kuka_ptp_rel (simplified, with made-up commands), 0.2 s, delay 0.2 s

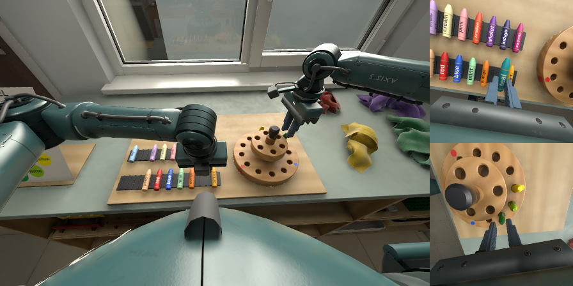R joints 96 54 -97 103 -87 87 -49, 461 -254 110, 0 1 -100, 99 13 0, 21. L joints 81 20 -89 121 68 -94 99, 354 12 79, 23 -2 -97, -3 -100 1, 14. Torso joints 281. Base. Head -3 49. Camera 107 -4 466, 66 -3 -75, -5 -100 0

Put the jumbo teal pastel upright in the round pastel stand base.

R: PTP_REL {A1 2.20, A2 -4.28, A3 1.45, A4 -3.08, A5 5.06, A6 4.92, A7 3.85}
R: GRIP(29.4)
L: PTP_REL {A1 2.04, A2 -1.75, A3 -1.87, A4 2.18, A5 -7.18, A6 -1.64, A7 2.17}
L: GRIP(8.9)
